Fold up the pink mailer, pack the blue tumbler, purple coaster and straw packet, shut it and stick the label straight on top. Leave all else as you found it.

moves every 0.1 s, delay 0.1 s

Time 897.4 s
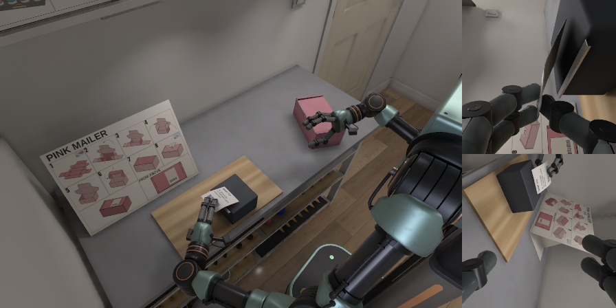C549 R570682429410529468469405502079t500451645i512548647m488548647e682680396 L485694370520510597496599491000t500507645i512495646m488493646e540660283

L514483545499508507500
L518488553499508507500
L519488554499507507500
L519489551498507507500
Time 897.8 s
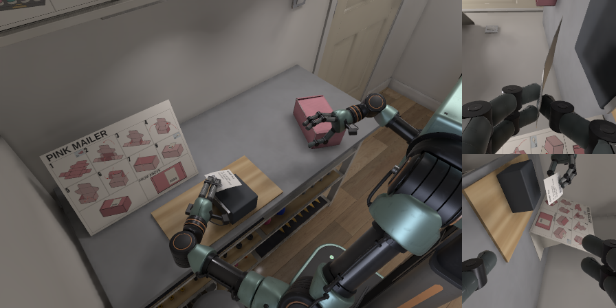C549 R570682429410529468469405502079t500451645i512548647m488548647e681680396 L490688388530514594486599490000t500507645i512495646m488493646e540665294

L519489551498507507500
L518489551498507507500
L515490542498506506500
L509494522
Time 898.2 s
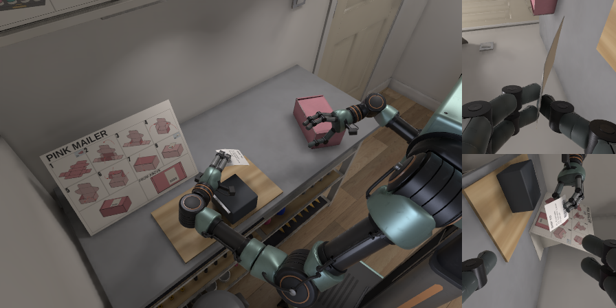C549 R570682429410529468469405502079t500451645i512548647m488548647e682680396 L497684407537518591477597490000t500507645i512495646m488493646e540669308

hold
L501499498
hold
hold
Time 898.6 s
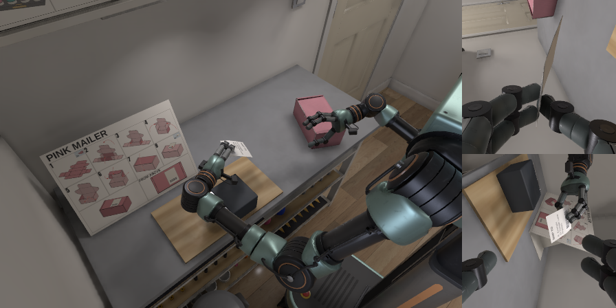C549 R570682429410529468469405502079t500451645i512548647m488548647e682680396 L499683412539521590474596489000t500507645i512495646m488493646e541670313

hold
B497495500
B492487500
B485476500
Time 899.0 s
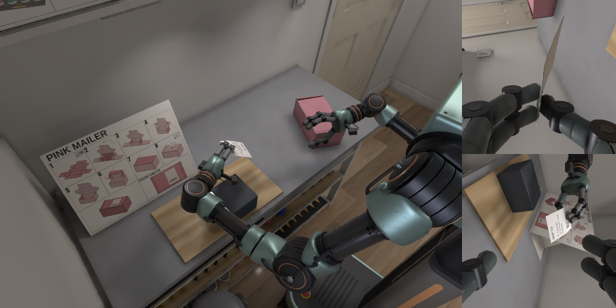C549 R570682429410529468469405502079t500451645i512548647m488548647e682680396 L499683413539520590474596489000t500507645i512495646m488493646e541670313

B478466500
B472456500
B468450500
B466445500
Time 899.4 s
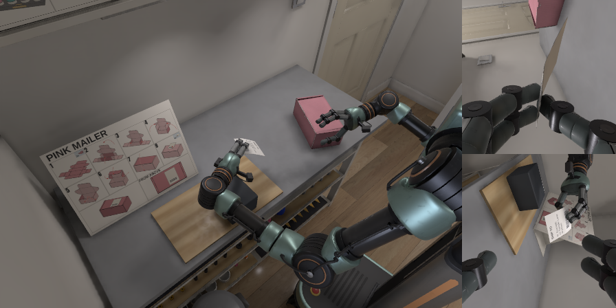C549 R585682433410529468469405502079t500451645i512548647m488548647e698680400 L514683416539520590474596489000t500507645i512495646m488493646e556670317

B464443500
B464442500
B465444500
B466445500
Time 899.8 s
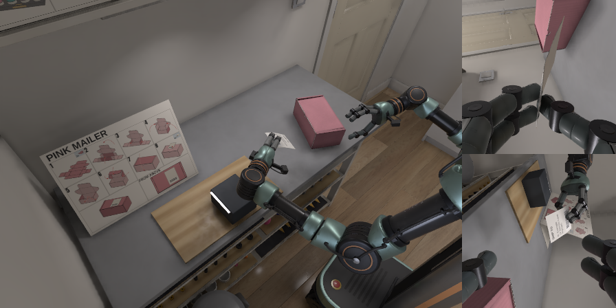C549 R612682440410529468469405502079t500451645i512548647m488548647e723680407 L541683423539521590474596489000t500507645i512495646m488493646e582670324

B470452500
B474460500
B480468500
B486478500
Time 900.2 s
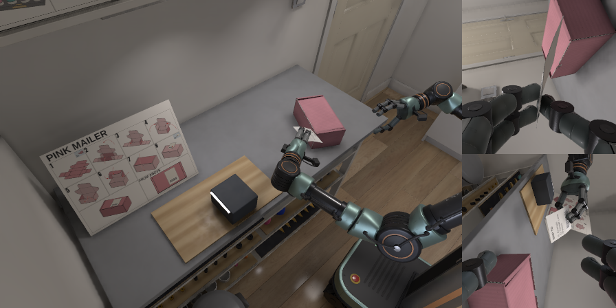C549 R636682446410528468469405502079t500451645i512548647m488548647e747680413 L565682430539521590474596489000t500507645i512495646m488493646e606670330

B493488500
hold
hold
hold
